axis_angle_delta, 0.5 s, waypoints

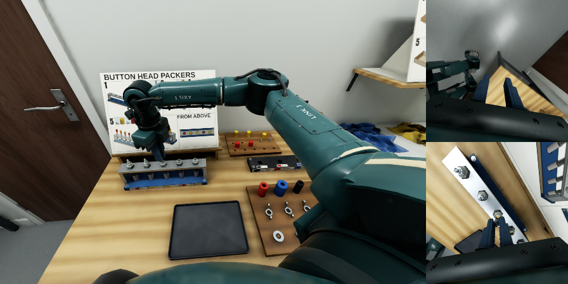R 513 -80 134, 0 -2 -100, 66 -75 2, 10. L 330 330 238, 1 1 -100, 100 0 1, 29. Base. Head -30 39. Camera 103 -43 493, 67 -39 -63, -51 -86 0

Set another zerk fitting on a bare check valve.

right position: 0.1 -0.3 -1.3; rotation: -0.34 -0.04 -0.94 0.1; gripper: 0.6
left position: 0.0 0.0 0.0
base: 0.0 0.0 0.0
